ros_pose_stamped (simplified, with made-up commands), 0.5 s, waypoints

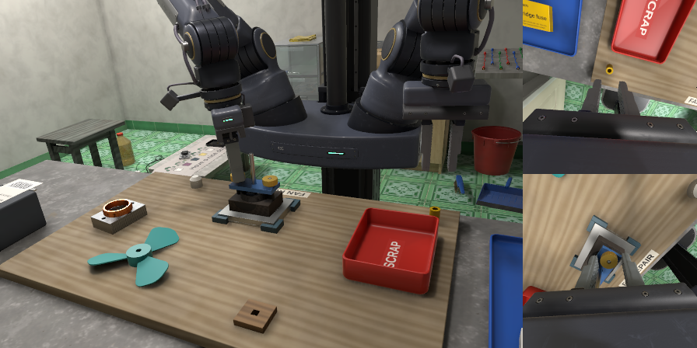R 457 -34 98, 0 8 -100, -81 -58 -5, 36. L 399 292 125, 0 0 -100, 17 -98 0, 26. Base. Camera 1042 336 386, -80 -44 -40, -44 89 -9
right_pose: {position: {x: 0.4570, y: -0.0344, z: 0.0984}, orientation: {x: -0.889, y: 0.455, z: 0.018, w: 0.035}}
right_gripper: {position: 0.0357}
left_pose: {position: {x: 0.3988, y: 0.2924, z: 0.1247}, orientation: {x: 0.996, y: 0.087, z: 0.002, w: 0.000}}
left_gripper: {position: 0.0256}
base: {forward: 0.0000, left: 0.0000, turn_left: 0.000}

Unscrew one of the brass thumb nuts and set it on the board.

right_pose: {position: {x: 0.4572, y: -0.0372, z: 0.1086}, orientation: {x: -0.474, y: 0.879, z: 0.037, w: 0.021}}
left_pose: {position: {x: 0.3984, y: 0.2928, z: 0.1247}, orientation: {x: 0.996, y: 0.087, z: 0.003, w: 0.000}}
base: {forward: -0.0001, left: -0.0001, turn_left: 0.000}
